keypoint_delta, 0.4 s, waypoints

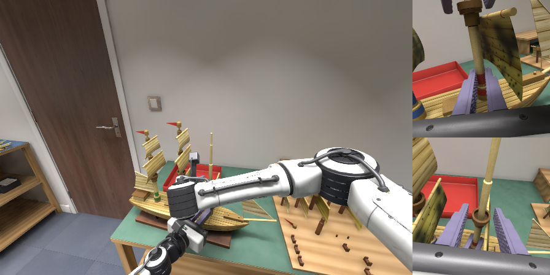R 14 372 455, 23 50 83, 96 1 -28, 47. L 14 492 456, 54 9 83, 84 0 -55, 15. Base. Camera 624, 0 40 92, 100 0 0

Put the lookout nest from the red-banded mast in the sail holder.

R500500501539501489462500511 L500500500488500508512500492 B500500500
